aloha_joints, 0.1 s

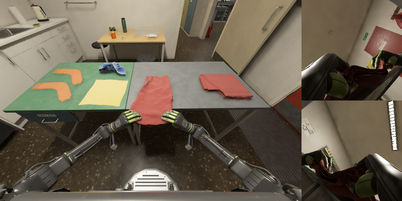R joints 11 36 -39 82 -10 61 31, 425 -78 810, 50 85 -19, -16 30 94, 0, tips 15 42 123, 22 56 126, 4 55 125, -13 50 122, -28 52 109. L joints 15 37 -45 82 -5 60 27, 424 70 810, 48 -85 -19, 17 30 -94, 2, tips 15 -39 123, 21 -56 125, 4 -56 125, -12 -51 122, -28 -52 109. Torso joints 361. Base. Head 0 48. Camera 100 0 1328, 67 0 -74, 0 -100 0
[0.259, 0.652, -0.792, 1.431, -0.086, 1.045, 0.478, 0.02, 0.015, -0.039, 0.123, 0.021, -0.056, 0.125, 0.004, -0.056, 0.125, -0.012, -0.051, 0.122, -0.028, -0.052, 0.109, 0.199, 0.622, -0.683, 1.433, -0.169, 1.057, 0.535, 0.00, 0.015, 0.042, 0.123, 0.022, 0.056, 0.126, 0.004, 0.055, 0.125, -0.013, 0.050, 0.122, -0.028, 0.052, 0.109, 0.361, 0.000, 0.000, 0.000, 0.000, 0.836]

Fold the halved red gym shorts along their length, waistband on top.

[0.222, 0.715, -0.802, 1.555, -0.022, 0.933, 0.530, 0.00, 0.018, -0.058, 0.115, 0.020, -0.044, 0.121, 0.004, -0.050, 0.122, -0.012, -0.051, 0.122, -0.028, -0.052, 0.109, 0.145, 0.679, -0.674, 1.558, -0.124, 0.942, 0.605, 0.00, 0.017, 0.059, 0.115, 0.020, 0.042, 0.121, 0.004, 0.050, 0.122, -0.013, 0.050, 0.122, -0.028, 0.051, 0.109, 0.361, 0.000, 0.000, 0.000, 0.000, 0.836]
